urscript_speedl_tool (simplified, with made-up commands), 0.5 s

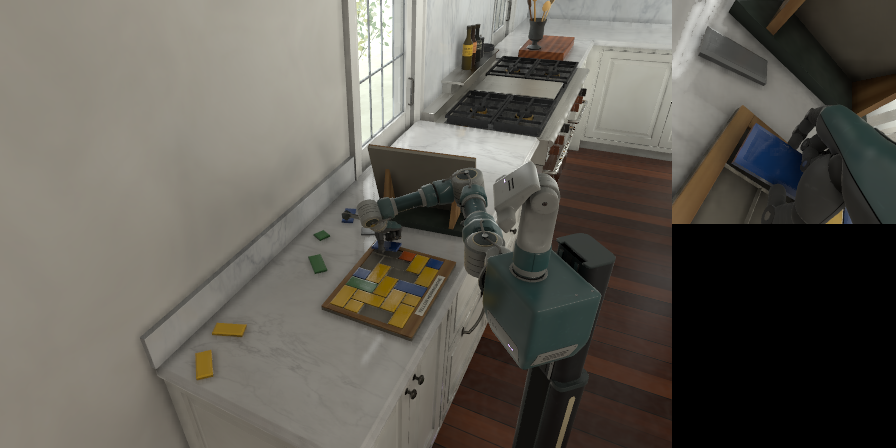R 113 1072 1444, 13 99 -9, 50 1 87, 26, tips 17 19 107, 16 75 108, 6 45 63, -10 43 56, -22 42 51. Base. Camera 1110, -4 55 83, 100 6 0

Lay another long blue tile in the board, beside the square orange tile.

speedl(in_tool([0.002, 0.009, 0.038, 0.01, -0.02, 0.00]), a=5)
rq_move(227)
set_thumb([0.000, 0.000, 0.000])
set_index([0.000, 0.000, 0.000])
set_middle([0.000, 0.000, 0.000])
set_ring([0.000, 0.000, 0.000])
set_little([0.000, 0.000, 0.000])
set_base([0.000, 0.000, 0.000])
